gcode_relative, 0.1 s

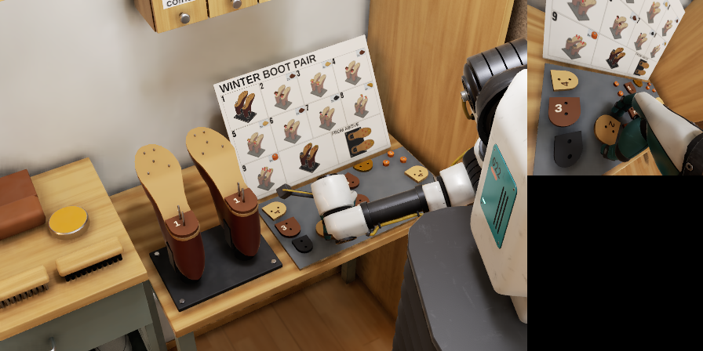R 207 -473 774, -1 0 -100, -26 -97 0, 63, tips 15 8 124, 24 85 126, 6 86 126, -10 40 66, -21 39 59. Base. Camera 368 581 1912, -1 -73 -68, -100 6 -4

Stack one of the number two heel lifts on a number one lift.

G91 G1 X0.2 Y-0.2 Z-3.2 A0.0 B0.0 C0.0 S56.3
M100 (thumb) 0.6 2.4 0.0
M100 (index) 0.0 -0.9 0.0
M100 (middle) 0.0 -0.9 -0.5
